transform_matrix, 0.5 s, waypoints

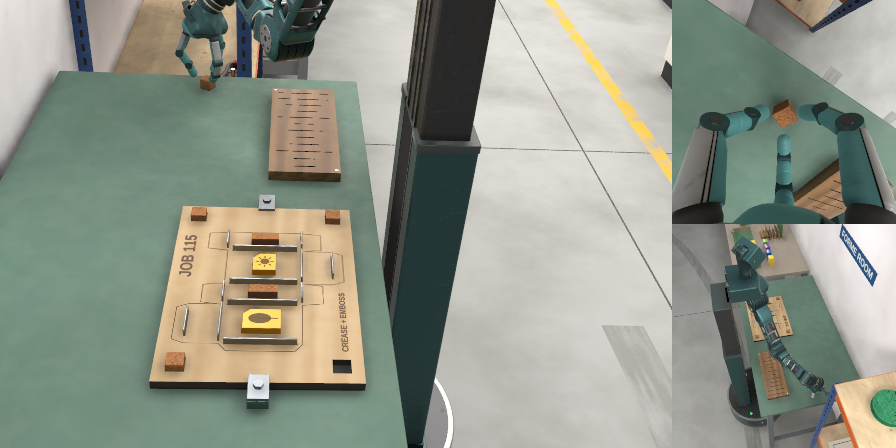R 335 -409 43, 0 0 -100, -100 -1 0, 41, tips 0 -29 152, 24 14 153, -25 14 153. Base. Camera 170 1274 853, -7 -80 -59, -100 5 6
matrix: 0.012 -1.000 0.002 0.335 -1.000 -0.012 0.002 -0.409 -0.002 -0.002 -1.000 0.043; gripper: 0.041; thumb: 0.000 -0.029 0.152; index: 0.024 0.014 0.153; middle: -0.025 0.014 0.153
base: 0.000 0.000 0.000

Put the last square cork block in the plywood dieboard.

matrix: 0.005 -1.000 0.000 0.336 -1.000 -0.005 0.000 -0.409 0.000 0.000 -1.000 0.027; gripper: 0.014; thumb: 0.000 -0.019 0.152; index: 0.016 0.009 0.153; middle: -0.018 0.010 0.153
